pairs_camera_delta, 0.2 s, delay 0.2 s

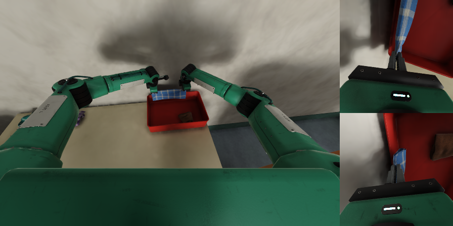R 102 -184 876, -5 27 96, 18 95 -26, 4. L -114 -161 859, -4 28 96, 13 95 -28, 5. Base. Head 0 54. Camera 807, 0 -58 -82

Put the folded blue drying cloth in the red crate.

R: position x=-4 y=+15 z=+68 rotation rx=+0.6 ry=+0.5 rz=+1.2 grip=-2 | L: position x=-3 y=+15 z=+68 rotation rx=+0.9 ry=+0.0 rz=+0.0 grip=-1 | base forward=+0 left=+0 turn_left=+0.0 | head pan=-0.1 tilt=+0.0
